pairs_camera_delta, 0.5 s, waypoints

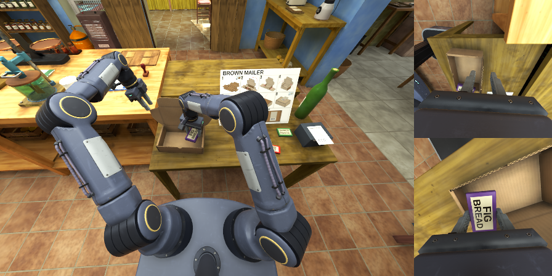R -74 -28 762, 0 58 81, -94 -27 20, 59. L -304 -170 719, 27 57 77, 4 -81 58, 34. Base. Head 2 54. Camera 704, 0 -58 -82

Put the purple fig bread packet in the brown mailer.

R: position x=-109 y=-1 z=+15 rotation rx=+0.2 ry=-9.9 rz=-13.7 grip=-2 | L: position x=+0 y=+0 z=+0 | base forward=+0 left=+0 turn_left=+0.0 | head pan=+0.1 tilt=+0.0
